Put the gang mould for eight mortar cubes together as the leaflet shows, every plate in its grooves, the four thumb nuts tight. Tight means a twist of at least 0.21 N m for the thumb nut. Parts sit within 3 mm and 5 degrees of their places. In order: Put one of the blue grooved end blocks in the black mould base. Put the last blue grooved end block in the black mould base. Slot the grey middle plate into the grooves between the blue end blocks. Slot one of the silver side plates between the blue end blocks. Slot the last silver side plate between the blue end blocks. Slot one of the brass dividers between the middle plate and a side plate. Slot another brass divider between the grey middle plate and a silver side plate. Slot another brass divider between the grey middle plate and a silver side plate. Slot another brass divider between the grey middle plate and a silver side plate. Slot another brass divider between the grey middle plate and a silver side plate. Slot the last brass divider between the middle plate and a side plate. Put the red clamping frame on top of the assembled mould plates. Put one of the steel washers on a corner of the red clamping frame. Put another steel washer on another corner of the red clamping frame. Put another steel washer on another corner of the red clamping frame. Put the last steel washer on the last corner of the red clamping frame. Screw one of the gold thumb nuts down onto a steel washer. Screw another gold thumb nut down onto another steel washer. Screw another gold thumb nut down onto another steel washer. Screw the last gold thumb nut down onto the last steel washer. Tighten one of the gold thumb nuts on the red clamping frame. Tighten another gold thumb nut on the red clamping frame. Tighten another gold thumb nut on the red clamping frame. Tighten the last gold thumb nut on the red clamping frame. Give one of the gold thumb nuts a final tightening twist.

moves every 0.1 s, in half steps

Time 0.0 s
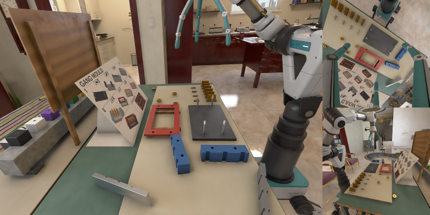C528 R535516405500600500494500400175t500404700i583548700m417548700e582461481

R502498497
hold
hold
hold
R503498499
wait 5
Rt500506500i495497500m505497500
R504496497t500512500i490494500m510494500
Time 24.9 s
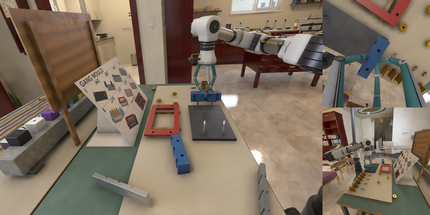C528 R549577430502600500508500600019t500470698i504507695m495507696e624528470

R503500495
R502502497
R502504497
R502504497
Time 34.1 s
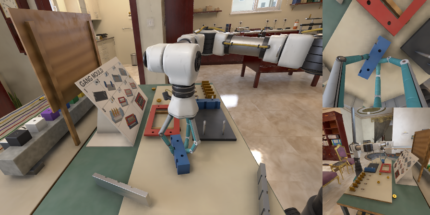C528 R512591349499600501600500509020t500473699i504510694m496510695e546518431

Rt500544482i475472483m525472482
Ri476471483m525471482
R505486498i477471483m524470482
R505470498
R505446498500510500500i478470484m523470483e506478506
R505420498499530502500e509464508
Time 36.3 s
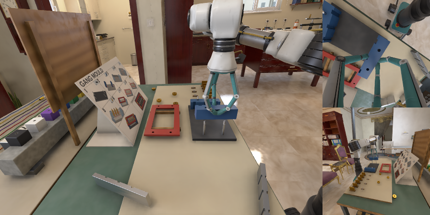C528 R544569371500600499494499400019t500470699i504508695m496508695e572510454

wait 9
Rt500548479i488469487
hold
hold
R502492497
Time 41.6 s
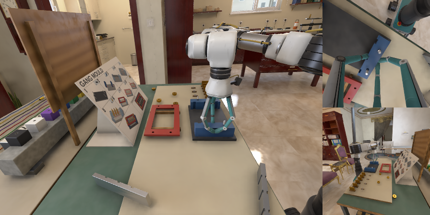C528 R544588370502600501491501400019t500471699i505508695m496508695e571516453

R504496497
Re509498505
hold
hold
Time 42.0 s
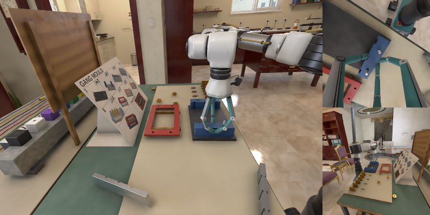C528 R544588370501600500491501400019t500470699i505508695m495508695e571516454

hold
R504500497500500500500t500529491i492483494m508483494
Rt500503500i499498500m501498500
Rt500499500i501500500m499500500
Rt500499500i502500500m499500500
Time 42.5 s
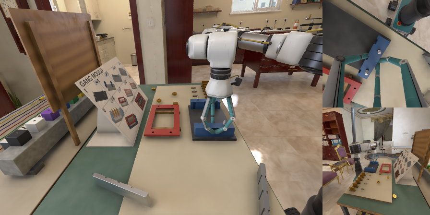C528 R544588370501600500491500400022t500468699i505509696m494509696e571516454

Rt500499500i502501500m498501500
R501498498t500499500i502501500m498501500
Rt500492500i514506502m486506502
Rt500491500i520507503m481507503
Rt500495500i517506503m483506503
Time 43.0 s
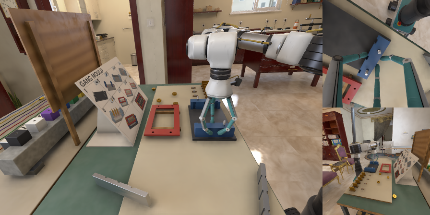C528 R544588370502600500491501400039t500462699i514513697m485513697e571516453

Rt500501500
R503486499t500506500i498497501m502497501
R503464499t500511500i492494500m507495500
R504442497500498500500t500512500i497497500m504497500e508480502
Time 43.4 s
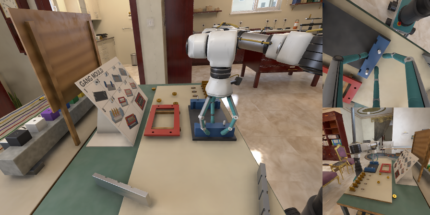C528 R544587370502600500491500400050t500463699i525515699m475515700e571516454

R502424497500496500500t500512500i496498500m504497500e508472502
R503424486500490500500t500503499i495497499m505497499
R508438470500482500500t500505498i487493497m513492497
R512456450500472500500t500506498i487493496m513493496
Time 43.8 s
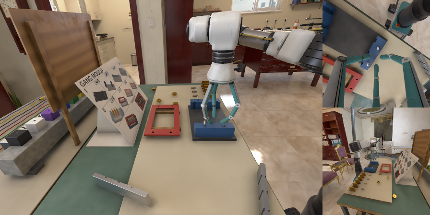C528 R544575368501600500496500400028t500475698i515509698m485509698e570511452

R517470429500464500500t500502501i503502501m497502501
R522480416500458500500t500500502
R524486408500454500500
R523490405500452500500i503501501
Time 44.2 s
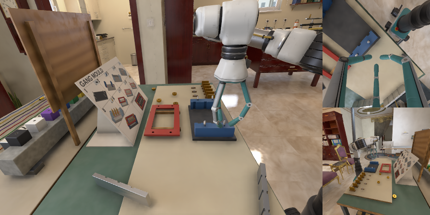C528 R546571358501600500515500401029t500478699i517510699m483510699e559506442

R523494405499452502500e438476426
R523496405497452501500
R523498405497452501500
R523498405498452499500
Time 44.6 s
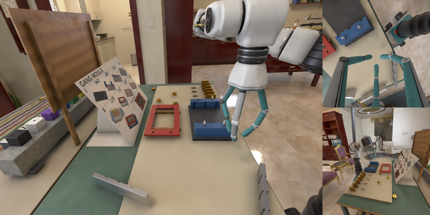C528 R550570340501600501545500411030t500478699i518510699m482511699e547502428

R523502405500452500500
R525504406499452502500
R525510406499454502500
R523518410497454501500
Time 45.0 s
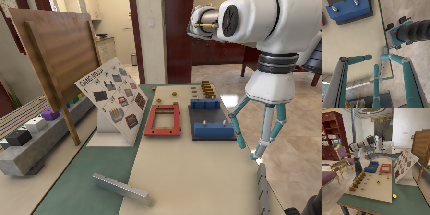C528 R554571324500600501568500427030t500478699i518510699m482511699e538500411

R521528413497454501500
R519536426499458502500
R516544443500462500500e479518443
R510544462500468500500e487520463
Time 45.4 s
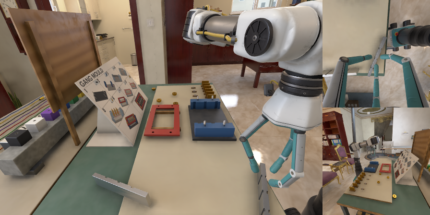C528 R556577311500600501584500446030t500478699i518510699m482511699e533503396

R507542479498476499500e492524482
R503532490499484502500e493526496
R503518495e496516503
hold
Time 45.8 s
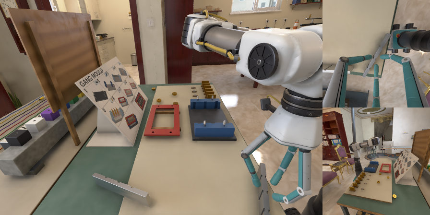C528 R557583309500600500590500456030t500478699i518510699m482511699e531506393

hold
hold
hold
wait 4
R501512498
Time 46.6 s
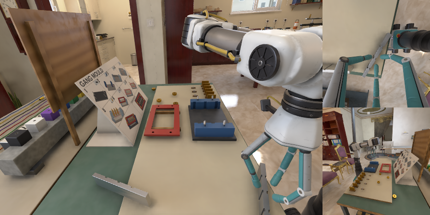C528 R557583309500600500590500457030t500478699i518510699m482511699e531506393

R501526498498500499500
R501536498
R501534498
R504522497
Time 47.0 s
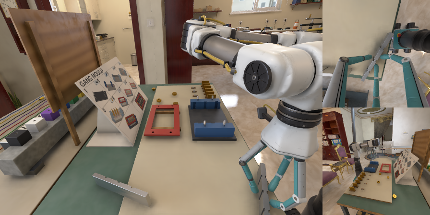C528 R557589309500600499590499456030t500478699i518510699m482511699e531509393

hold
hold
hold
R501502498502502501500t500503500i498499500m502499500
Rt500508500i493496500m507496500
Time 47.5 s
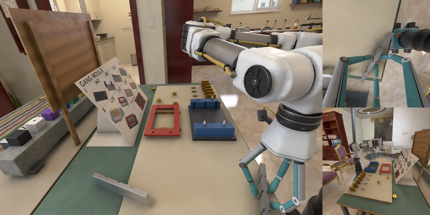C528 R557590309500600500590500456029t500479699i518510699m482511699e530510393

R501502498t500512500i490494500m510494500
R501500498t500505498i494497498m506496498
Rt500517493i479488490m521487490
Rt500532485i464477478m536477478
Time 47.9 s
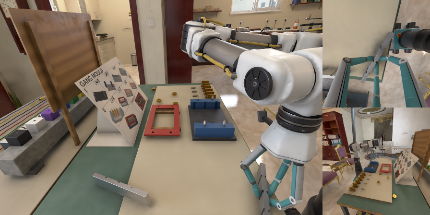C528 R557591309500600500590500456009t500487698i507506697m493506697e530510392

Rt500539480i460473473m541473473
Rt500538480i464474475m536474475
Rt500537482i460474473m539474473
hold
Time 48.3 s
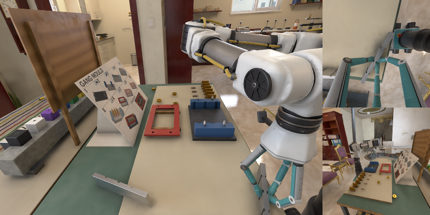C528 R556591309500600500590500456003t500490697i504506696m497506696e530510393

R501488498
R503474499
R502450501502498501500
R503424504500494500500
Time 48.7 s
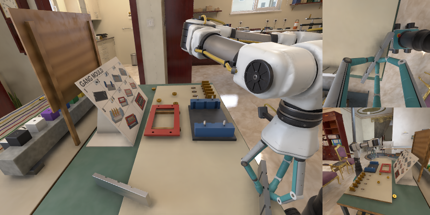C528 R556587309500600500590500456003t500490697i503506696m497506696e531509393

R501400519500492500500
R498388540500488500500
R496394569502488501500
R493412595502486501500
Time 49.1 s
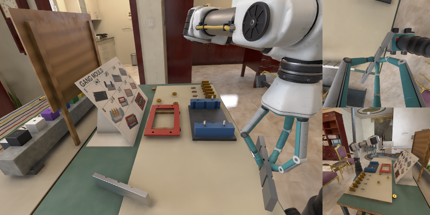C528 R556570317500600500593500462003t500490697i503506696m497506696e534502400

R491438614500486500500e552494628
R490460625500486500500e562510640
R489478631500486500500e572522641
R489488631502486501500
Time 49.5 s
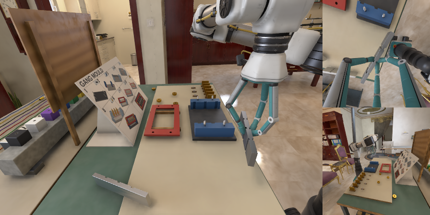C528 R553564338500600500595500470003t500490697i503506696m497506696e544502422

R489492631502488501500
R490494632502488501500
R490494632503488499500
R490494632503486499500
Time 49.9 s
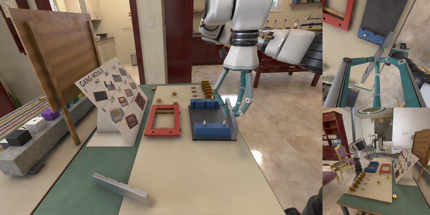C528 R551564361500600500597500477003t500490697i503506696m497506696e560509444

R489494631502486501500
R489496631502486501500
R489502629502486501500
R490508625502488501500
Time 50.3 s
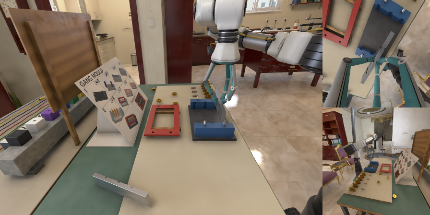C528 R549564383500600500599500485003t500490697i503506696m497506696e581516459

R490518611502488501500
R494530593502490501500
R495538566502492501500
R497538537502494501500
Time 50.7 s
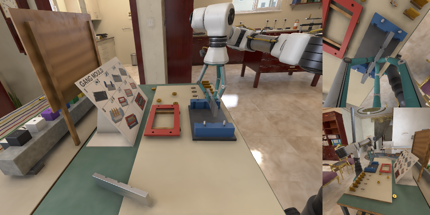C528 R548570398500600500600500490003t500490697i503506696m497506696e598521466

R500528516
R501514503
hold
hold
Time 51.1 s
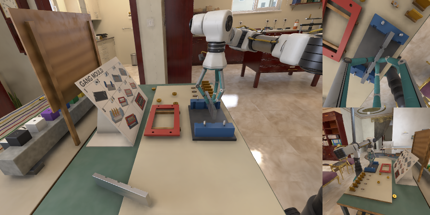C528 R548574400500600500600500492003t500490697i503506696m497506696e601522467

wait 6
R504494497
R502498497
R502502497501500498500
R502504497501502498500
R502504497
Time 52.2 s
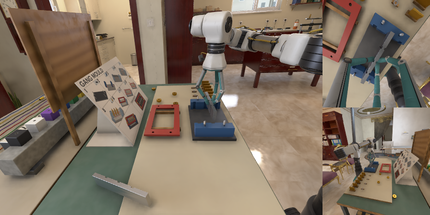C528 R548575400501600500600499492003t500490697i503506696m497506696e601523467

R502504497501502498500
R502502497
R502504497
R502502497
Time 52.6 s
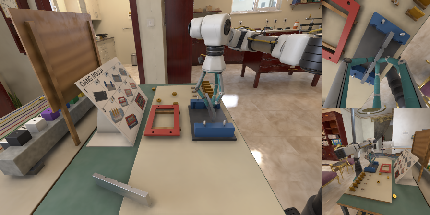C528 R548577400502600501600499491003t500490697i503506696m497506696e600523467

R504502497
R503500499
R500500500
R502498501
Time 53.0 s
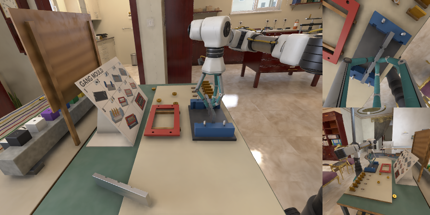C528 R548578400502600501600498491003t500490697i503506696m497506696e601523467

R504496500
R505496498
R506496494
R502496492
